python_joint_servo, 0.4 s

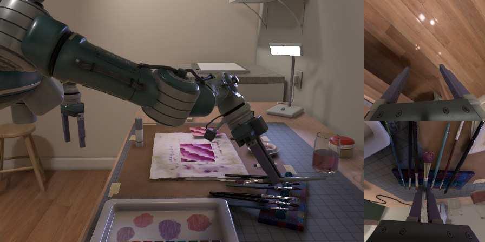R joints 54 43 -55 67 28 -90 94, 432 -433 815, 13 -57 -81, 97 24 0, 10. L joints 44 35 -39 65 49 -90 13, 397 295 744, 0 0 -100, 0 100 0, 80. Torso joints 500. Camera -223 -708 1135, 74 61 -27, 64 -77 0
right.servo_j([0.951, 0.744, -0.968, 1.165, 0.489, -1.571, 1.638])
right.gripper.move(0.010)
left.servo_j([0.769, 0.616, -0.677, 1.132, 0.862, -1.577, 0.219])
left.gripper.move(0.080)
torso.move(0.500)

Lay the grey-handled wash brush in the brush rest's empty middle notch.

right.servo_j([0.944, 0.716, -0.973, 1.119, 0.474, -1.545, 1.648])
right.gripper.move(0.007)
